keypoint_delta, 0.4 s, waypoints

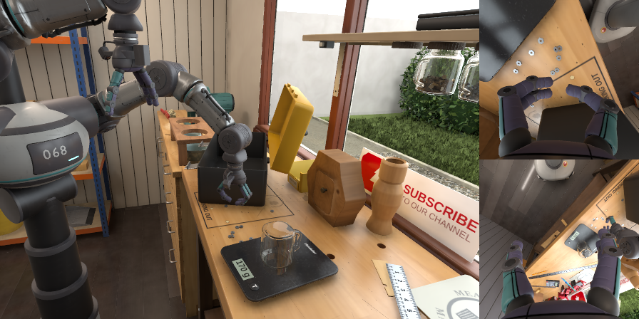R -183 104 510, 0 100 0, 46 0 89, 83, tips 0 -50 96, 8 49 97, -8 49 97. L -3 375 647, 0 100 0, -93 0 37, 13, tips 0 13 84, 8 -12 85, -8 -12 85. Camera 462, 1 37 93, 100 -3 0

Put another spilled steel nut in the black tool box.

R500500500 L500590498496499503504499497t500498500i500501500m500500500
